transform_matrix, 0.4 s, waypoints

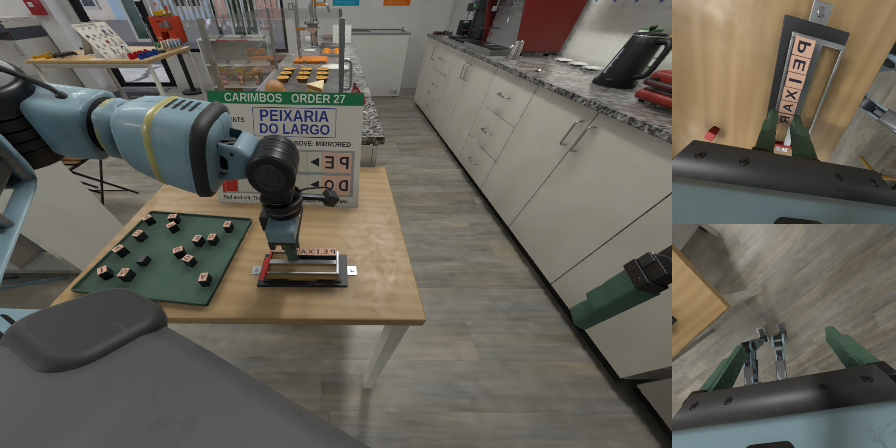R 400 -220 215, 0 0 -100, 0 -100 0, 110. L 448 239 54, 0 0 -100, -92 -39 -1, 19. Base. Camera 211 33 439, 64 29 -71, 41 -91 0
right matrix: 1.000 0.000 -0.002 0.400 0.000 -1.000 -0.003 -0.220 -0.002 0.003 -1.000 0.215; gripper: 0.110
left matrix: 0.394 -0.919 0.005 0.448 -0.919 -0.394 0.003 0.239 -0.001 -0.005 -1.000 0.054; gripper: 0.019
base: 0.000 0.000 0.000

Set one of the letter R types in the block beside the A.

right matrix: 1.000 0.001 -0.002 0.400 0.000 -1.000 -0.003 -0.220 -0.002 0.003 -1.000 0.214
left matrix: 0.394 -0.919 0.005 0.448 -0.919 -0.394 0.002 0.239 0.000 -0.006 -1.000 0.054; gripper: 0.034
